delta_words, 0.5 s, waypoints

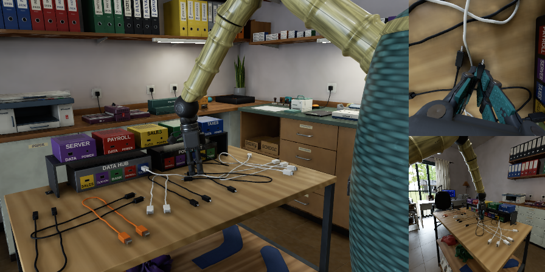R -39 371 1073, 11 99 0, -7 1 100, 12. Base. Camera 398, -1 23 97, 100 2 0

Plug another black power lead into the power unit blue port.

R right 54 up 75 near 42 ccw 5 close 12 B500500500
